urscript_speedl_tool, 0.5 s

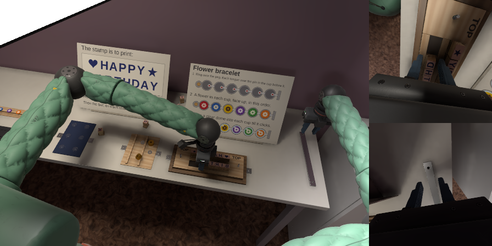R 562 858 668, 0 100 0, 99 0 -12, 36. L 94 883 517, -1 100 0, 17 0 99, 36. Camera 1724, 2 78 63, 100 -3 0

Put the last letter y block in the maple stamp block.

speedl(in_tool([0.000, 0.000, 0.000, 0.00, 0.00, 0.00]), a=5) # right
rq_move(172) # right
speedl(in_tool([0.012, 0.005, -0.088, -0.01, 0.00, 0.00]), a=5) # left
rq_move(172) # left
